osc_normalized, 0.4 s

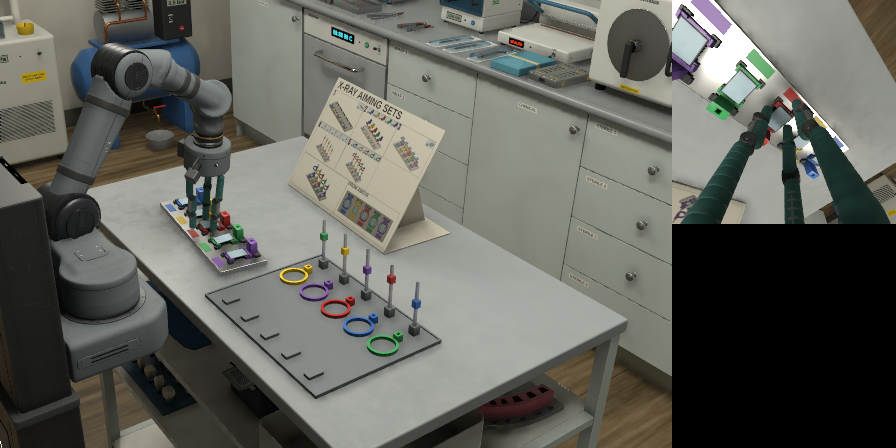R 411 263 41, -4 11 -99, -99 12 5, 37. Base. Camera -405 -1285 951, 54 70 -47, 80 -60 2

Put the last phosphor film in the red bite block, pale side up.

[0.015, -0.012, -0.014, -0.082, -0.025, 0.039, 0.45, 0.000, 0.000, 0.000]
